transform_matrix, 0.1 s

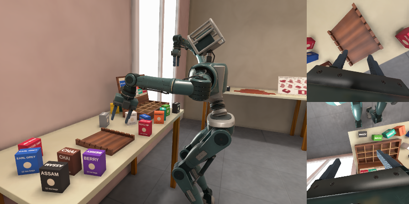R 299 -187 400, 0 0 -100, 0 100 0, 110. L 393 554 135, 34 6 -94, -77 -55 -31, 60. Base. Camera -45 1246 405, 34 -91 -22, -93 -36 2
right matrix: -1.000 0.000 0.000 0.299 0.000 1.000 0.001 -0.187 0.000 0.001 -1.000 0.400; gripper: 0.110
left matrix: 0.539 -0.773 0.335 0.393 -0.831 -0.553 0.059 0.554 0.140 -0.310 -0.940 0.135; gripper: 0.060
base: 0.000 0.000 0.000

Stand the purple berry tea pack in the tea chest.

right matrix: -1.000 -0.001 0.001 0.298 -0.001 1.000 0.001 -0.187 -0.001 0.001 -1.000 0.400
left matrix: 0.649 -0.671 0.358 0.388 -0.734 -0.677 0.063 0.588 0.200 -0.304 -0.931 0.135
